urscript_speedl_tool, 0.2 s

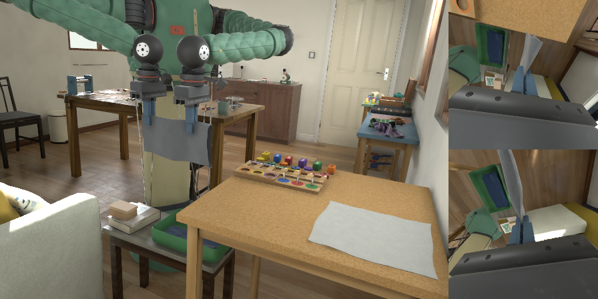R -218 208 985, 1 100 0, -48 0 -88, 3. L -83 208 911, 0 100 0, -47 0 -88, 3. Base. Camera 1151, 1 28 96, 100 -5 0

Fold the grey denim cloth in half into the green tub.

speedl(in_tool([0.000, 0.001, 0.001, 0.00, 0.00, 0.00]), a=5) # right
rq_move(255) # right
speedl(in_tool([0.000, 0.001, 0.001, 0.00, 0.00, 0.00]), a=5) # left
rq_move(255) # left
set_base([-0.079, -0.055, 0.00])
